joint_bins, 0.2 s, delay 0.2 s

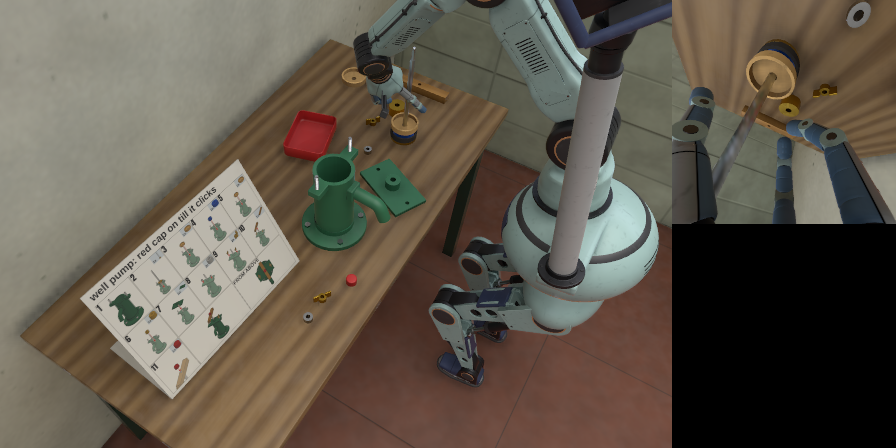R joints -3 27 109 -45 46 39, 443 -104 850, 0 -51 -86, 100 -2 0, 62, tips 0 -90 144, 10 6 147, -13 8 147. Torso joints 210. Base. Camera -79 982 1897, 32 -50 -80, -84 -54 0

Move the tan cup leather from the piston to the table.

128 133 128 124 125 133 111 128 128 128 128 128 128 128 128 128 128 128 128 128
